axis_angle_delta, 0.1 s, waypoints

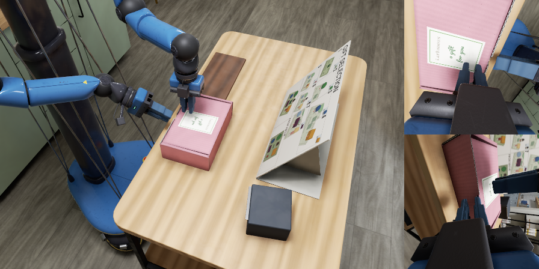R 372 -46 70, 84 20 -51, 52 1 86, 14. L 440 -21 108, 1 -7 -100, -100 -9 0, 13. Base. Camera 776 -691 880, -25 58 -77, 93 37 -2

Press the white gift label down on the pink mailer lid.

right position: -2.5 -2.9 3.3; rotation: 0.80 -0.44 0.40 0.1; gripper: 5.4
left position: -0.1 2.6 3.5; rotation: -0.79 0.61 -0.07 0.2; gripper: 5.0
base: 0.0 0.0 0.0
